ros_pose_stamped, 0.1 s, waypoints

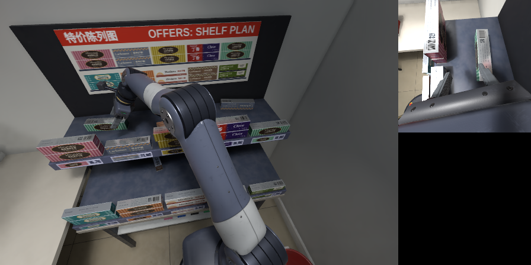R 593 409 386, 6 61 -79, 97 14 18, 65. Base. Head -10 46. Camera 21 141 840, 69 -12 -72, -17 -99 0
pose: {position: {x: 0.5928, y: 0.4090, z: 0.3858}, orientation: {x: -0.600, y: -0.733, z: -0.269, w: 0.177}}
gripper: {position: 0.0651}
base: {forward: 0.0000, left: 0.0000, turn_left: 0.000}
head: {pan: -0.170, tilt: 0.799}

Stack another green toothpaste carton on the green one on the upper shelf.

pose: {position: {x: 0.6379, y: 0.4157, z: 0.3851}, orientation: {x: -0.667, y: -0.664, z: -0.261, w: 0.215}}
base: {forward: 0.0000, left: 0.0001, turn_left: 0.000}
head: {pan: -0.164, tilt: 0.800}
